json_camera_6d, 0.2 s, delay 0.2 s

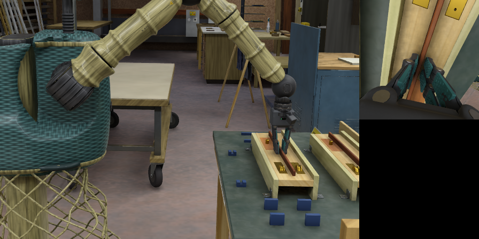R 372 105 1816, -1 97 25, -100 -1 1, 17. Base. Camera 619, 2 -97 -24
{"arm": {"position": [0.372, 0.105, 1.816], "rotation": [-0.016, 0.246, -0.969, -1.000, -0.009, 0.015], "gripper": 0.017}, "base": [0.000, 0.000, 0.000]}

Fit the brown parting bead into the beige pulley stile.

{"arm": {"position": [0.372, 0.103, 1.815], "rotation": [-0.013, 0.240, -0.971, -1.000, -0.010, 0.011], "gripper": 0.018}, "base": [0.000, 0.000, 0.000]}
